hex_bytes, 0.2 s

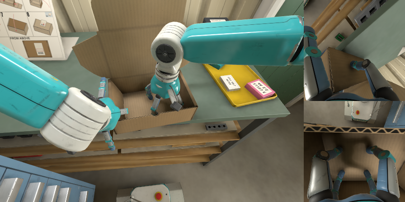R 36 379 271, -2 100 1, -85 -2 53, 76, tips 0 -45 123, 45 0 123, 0 44 123, -45 0 123. L -127 354 214, -10 83 54, -98 -1 -17, 20, tips 0 -4 117, 98 0 107, 0 -37 126, -99 0 106. Base. Head -6 54. Camera 395, 0 81 59, 100 0 0

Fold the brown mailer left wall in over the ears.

800800800800800800656800800800800800800800800800800800800800800800800800800FBE8007B17B87E680081A80096771783880082C800800800800800
